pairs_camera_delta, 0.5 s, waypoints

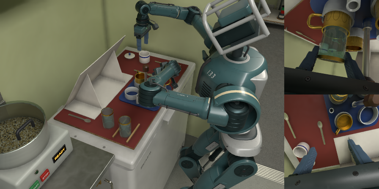R 3 -270 1543, 0 78 63, -45 56 -70, 72. L 94 -115 1524, -24 4 97, -95 21 -25, 56. Base. Camera 1007, -1 -78 -63

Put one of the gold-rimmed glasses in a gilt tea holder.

R: position x=+0 y=+0 z=+0 | L: position x=+1 y=+14 z=+11 grip=-6 | base forward=+0 left=+0 turn_left=+0.0
